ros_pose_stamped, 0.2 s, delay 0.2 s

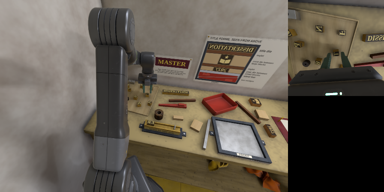R 460 -354 50, 0 0 -100, -53 -85 0, 32. Camera -95 -40 605, 65 -34 -68, -46 -89 0
pose: {position: {x: 0.4604, y: -0.3543, z: 0.0503}, orientation: {x: -0.962, y: 0.274, z: 0.000, w: 0.001}}
gripper: {position: 0.0319}

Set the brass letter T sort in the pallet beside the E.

pose: {position: {x: 0.4593, y: -0.3535, z: 0.0446}, orientation: {x: -0.962, y: 0.275, z: 0.000, w: 0.001}}
